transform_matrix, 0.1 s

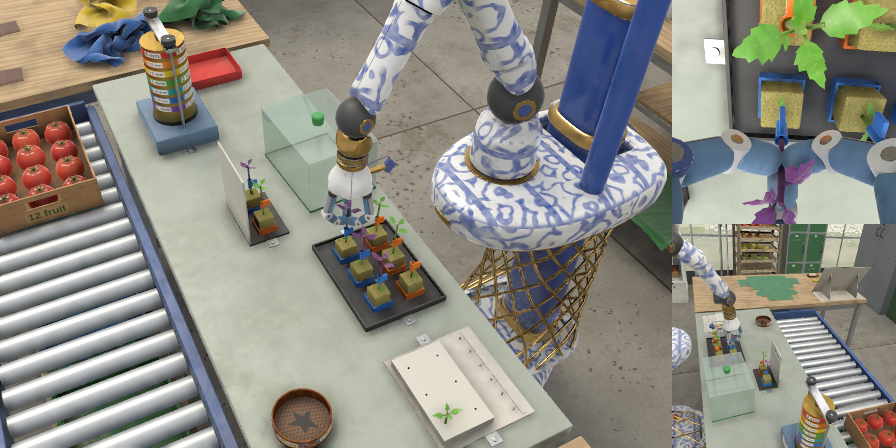R 434 -5 107, 7 2 -100, 43 90 5, 1, tips 0 -10 132, 7 4 133, -6 3 133. Base. Camera 909 907 1105, -32 -64 -70, -90 44 0
matrix: -0.898 0.434 0.070 0.434 0.436 0.900 0.020 -0.005 -0.054 0.049 -0.997 0.107; gripper: 0.001; thumb: 0.000 -0.010 0.132; index: 0.007 0.004 0.133; middle: -0.006 0.003 0.133
base: 0.000 0.000 0.000

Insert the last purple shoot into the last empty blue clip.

matrix: -0.899 0.433 0.070 0.433 0.435 0.900 0.021 -0.005 -0.054 0.049 -0.997 0.099; gripper: 0.000; index: 0.004 0.001 0.131; middle: -0.003 0.002 0.131
